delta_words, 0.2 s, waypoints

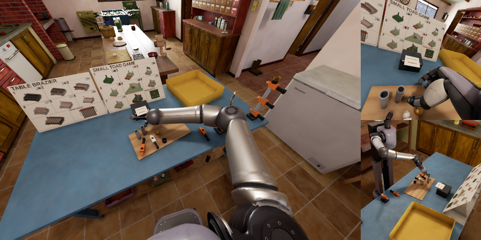R -193 522 442, -45 89 2, 5 0 100, 25, tips 13 13 104, 12 65 106, 5 36 63, -8 34 55. Base. Head -15 49. Camera 658, 0 75 66, 100 0 0

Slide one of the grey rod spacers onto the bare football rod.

R left 9 down 7 cw 3 tipleft 1 open 1t499500500i500499500m500501500r500500500 B500500500
